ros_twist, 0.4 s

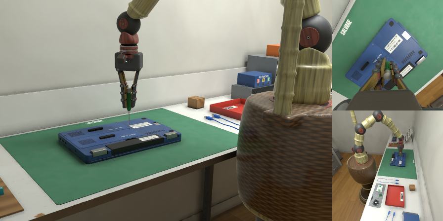R 533 292 135, 0 0 -100, -75 -66 0, 13. Base. Camera -498 965 448, 74 -61 -27, -63 -78 2

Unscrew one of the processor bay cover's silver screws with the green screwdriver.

twist: {linear: {x: -0.005, y: -0.003, z: -0.013}, angular: {x: 0.00, y: 0.00, z: -0.85}}
gripper: {position: 0.000}
cmd_vel: {linear: {x: 0.000, y: 0.000}, angular: {z: 0.000}}
